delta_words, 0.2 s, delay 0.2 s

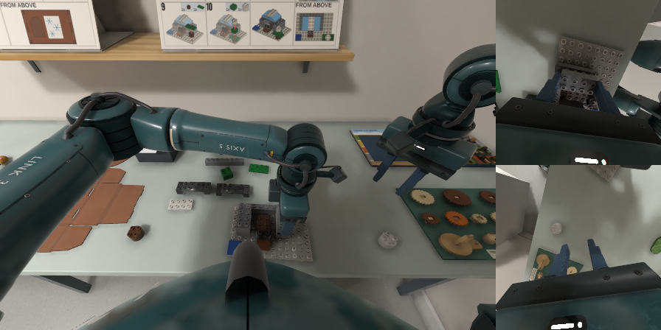R 290 302 247, 1 100 1, -63 0 78, 35. L 87 405 226, 0 100 -1, -8 -1 -100, 62. Base. Head 0 46. Camera 459, 0 72 70, 100 0 0

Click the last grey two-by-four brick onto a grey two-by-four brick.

R right 0 L right 1 down 7 close 10 B500500500
